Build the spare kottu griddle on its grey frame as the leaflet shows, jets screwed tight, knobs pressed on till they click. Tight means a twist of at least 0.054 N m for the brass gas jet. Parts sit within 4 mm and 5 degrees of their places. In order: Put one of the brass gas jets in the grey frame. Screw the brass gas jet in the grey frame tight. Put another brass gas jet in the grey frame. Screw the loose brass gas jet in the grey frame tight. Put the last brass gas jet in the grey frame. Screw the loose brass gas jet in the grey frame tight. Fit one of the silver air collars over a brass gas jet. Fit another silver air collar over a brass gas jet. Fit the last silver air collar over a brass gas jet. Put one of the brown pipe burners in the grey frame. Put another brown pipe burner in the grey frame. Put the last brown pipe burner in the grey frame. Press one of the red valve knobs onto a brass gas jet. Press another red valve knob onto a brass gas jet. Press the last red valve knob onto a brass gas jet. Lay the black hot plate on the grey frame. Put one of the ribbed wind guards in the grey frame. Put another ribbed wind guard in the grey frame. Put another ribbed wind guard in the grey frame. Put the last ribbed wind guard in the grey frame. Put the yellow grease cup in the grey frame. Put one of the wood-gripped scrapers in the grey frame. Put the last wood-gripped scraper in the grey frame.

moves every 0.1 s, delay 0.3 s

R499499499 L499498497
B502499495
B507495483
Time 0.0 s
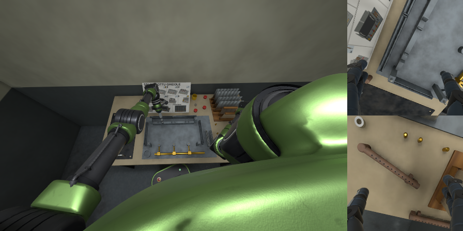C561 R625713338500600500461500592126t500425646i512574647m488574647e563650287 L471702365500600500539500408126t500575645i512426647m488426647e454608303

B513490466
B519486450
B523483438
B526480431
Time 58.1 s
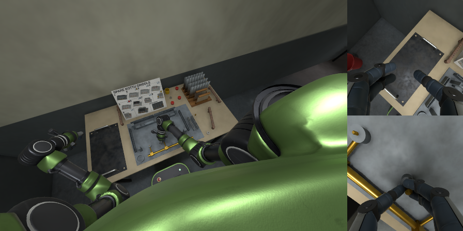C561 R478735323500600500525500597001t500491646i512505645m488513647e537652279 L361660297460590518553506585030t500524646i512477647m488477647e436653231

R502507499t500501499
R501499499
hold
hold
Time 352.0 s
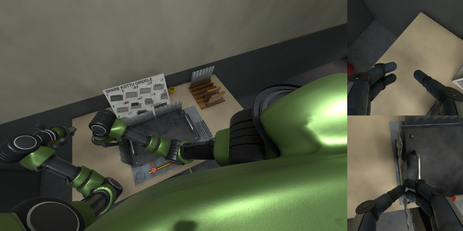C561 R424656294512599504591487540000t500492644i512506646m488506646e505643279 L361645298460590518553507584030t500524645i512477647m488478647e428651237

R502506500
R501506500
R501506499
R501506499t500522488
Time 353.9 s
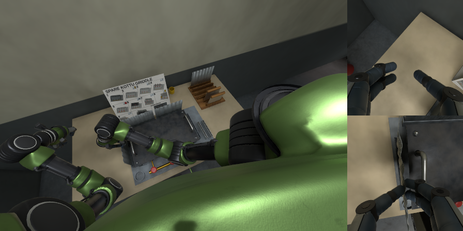C561 R424664294512599504591487540000t500492644i512506646m488506646e508645278 L361645298460590518553507584030t500524645i512477647m488478647e428651237

Rt500499500i500501500m500501500
Rt500498500i500502500m500502500
Rt500497499i500503499m500503499
R501500499t500496499i500504499m500504499
Rt500497500i500503500
Ri500504501m500505501
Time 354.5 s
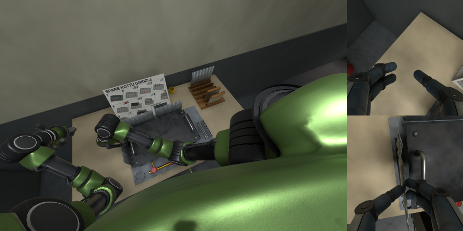C561 R424664294512599504591487540003t500489644i512509646m488509646e508645278 L361645298460590518553507584030t500524645i512477647m488478647e428651237

R501497499t500498501i500504501m500504501
R500487499
R500476500t500498501i500503500m500502500
R505471507501503500500t500498501i500502500m500502500
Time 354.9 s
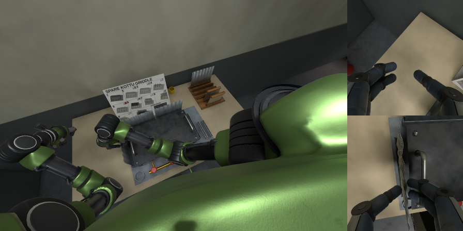C561 R424664294512599504591487540010t500486644i512513646m488513646e508645278 L361645298460590518553507584030t500524645i512477647m488478647e428651237

R514472517502505501500
R528477534503509501500
R541482547504512501500
R550488557504514501500
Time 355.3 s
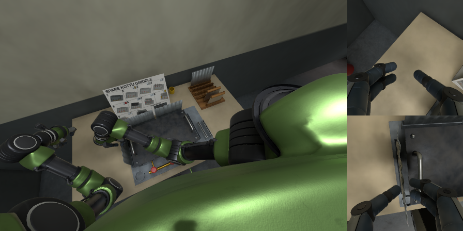C561 R425656296512599505592487538015t500484645i512516646m488516646e506643280 L361645298460590518553507584030t500524645i512477647m488478647e428651237

R554491560505515501500
R555494561506516501500
R554495561506517500500
R554497561506517500500
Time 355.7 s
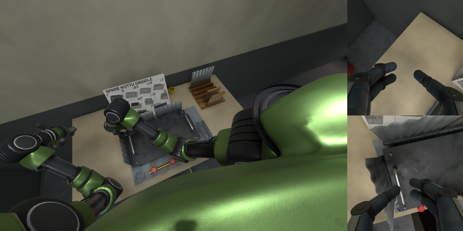C561 R440651314511599507597488523015t500483645i512516646m488516646e513646284 L361645298460590518553507584030t500524645i512477647m488478647e427651236

R554497561506518499500
R554498562507518499500
R554498562508519499500
R554499561508519499500
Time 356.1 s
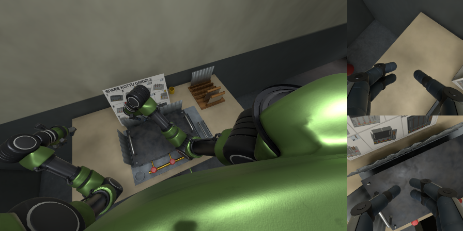C561 R458650335512599511599488502015t500483645i512516646m488516646e521648288 L361645298460590518553507584030t500524645i512477647m488478647e427651236

R554499561508520498500
R554500561507520498500
R554500562507520497500
R553500562507520497500
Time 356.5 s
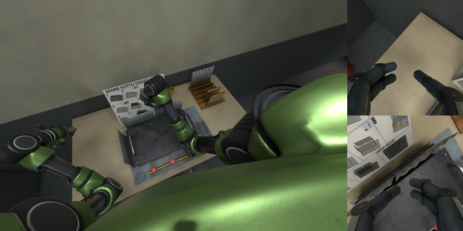C561 R476649356516597516597488479015t500483645i512516646m488516646e526648292 L361645298460590518553507584030t500524645i512477647m488478647e427651236

R553500562507520496500
R553500562507520496500
R554501562507519496500
R553501562507519496500
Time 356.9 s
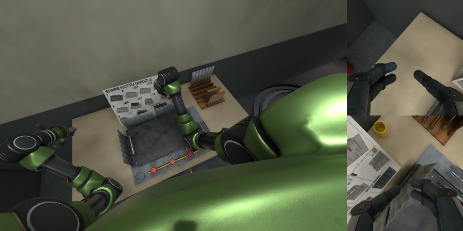C561 R494649377523596518589487456015t500483645i512516646m488516646e529646299 L361645297460590518553507584030t500524645i512477647m488478647e427651236

R553501563507519495500
R553501563506519495500
R553501563506518495500
R553502562505518495500
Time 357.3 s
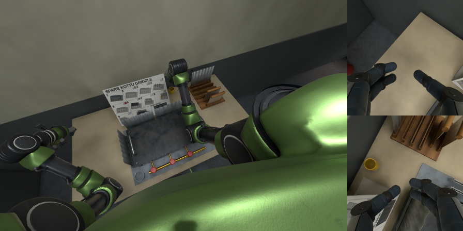C561 R512650398531593518576487436015t500483645i512516646m488516646e532643309 L361645297460590518553507584030t500524645i512477647m488478647e427651236

R553502562505517495500
R553503562505516495500
R553503562504516495500
R552505562504515495500
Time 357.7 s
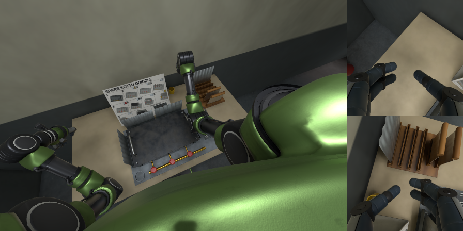C561 R530651419540590515559487421015t500483645i512516646m488516646e535636321 L361645297460590518553507584030t500524645i512477647m488478647e427651236

R550506560504514495500
R541508549503511496500
R531508537503508497500
R517506520502505498500
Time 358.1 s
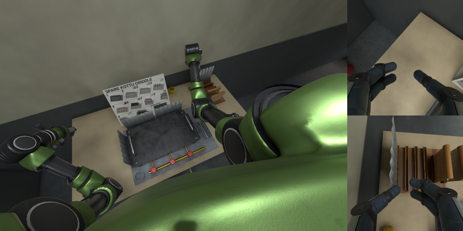C561 R548653441548587510543487411016t500483645i512516646m488516646e539623336 L361645297460590518553507584030t500524645i512477647m488478647e427651236

R507503509
hold
hold
hold
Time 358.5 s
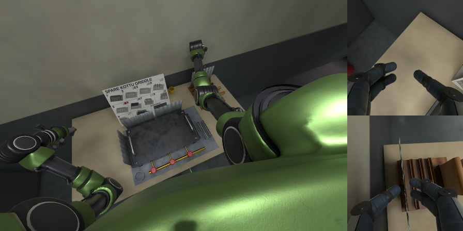C561 R556655450551586507535487407016t500483645i512516646m488516646e541614343 L361645297459590517553508584030t500524645i512477647m488478647e427651236

hold
hold
R499499498
R498499498
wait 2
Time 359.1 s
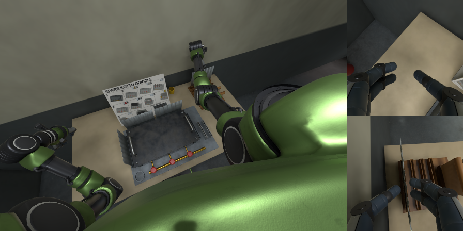C561 R556655450551586508535488407016t500483645i512516646m488516646e541614344 L361645297459590517553508584030t500524645i512477647m488478647e427651236

hold
R506508499501500501500
R511518500502499501500t500503500i500497500m500496500
R516526500t500504500i500496500m500495500
R516525501t500504500i500496500
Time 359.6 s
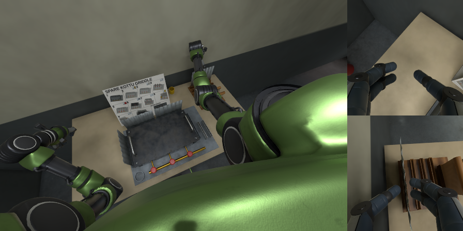C561 R555655450551586508535488407016t500483645i512516646m488516646e540614343 L361645297459590517553508584030t500524645i512477647m488478647e427651236

R511517501t500504500i500496500m500495500
Rt500504500i500496500m500495500
Rt500504500i500496500m500495500
Rt500504500i500496500m500495500
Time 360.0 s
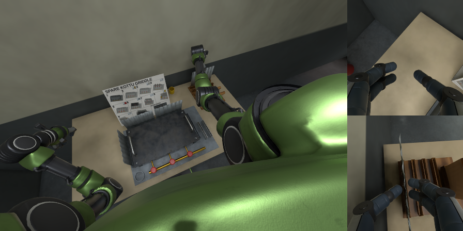C561 R560663451550586509536489407008t500487645i512512646m488512646e543615343 L361645297459590517553508584030t500524645i512477647m488478647e427651236

Rt500499500i500496500m500500499
Rt500499500i500495500m500500499
Rt500511495i500493497m500491496
R500497499t500522488i500486492m500483492
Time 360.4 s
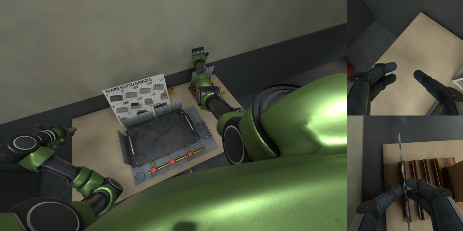C561 R561665451550586510536489407002t500490646i512508647m488508647e543615343 L361645297459590517553508584030t500524645i512477647m488478647e427651236

R500489499t500529482i500480488m500477488
R500478500
R500468500t500526484
R500464500
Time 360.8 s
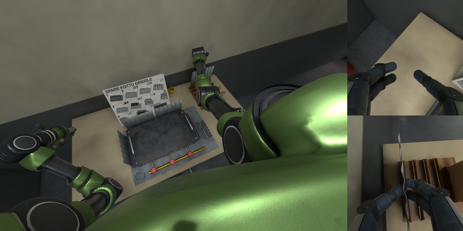C561 R561664451550586509536489407000t500492644i512507646m488507646e543615343 L361645297459590517553508584030t500524645i512477647m488478647e427651236

R500464499
R500466499
R500476498
hold
